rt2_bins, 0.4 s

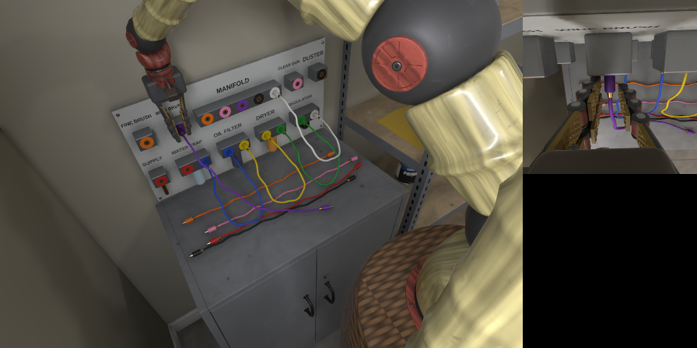R 733 315 298, 9 0 -100, 15 -99 1, 23. Base. Camera -45 309 781, 71 -19 -68, -36 -93 -11

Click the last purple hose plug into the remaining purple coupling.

0 118 124 146 128 128 125 210 128 128 128
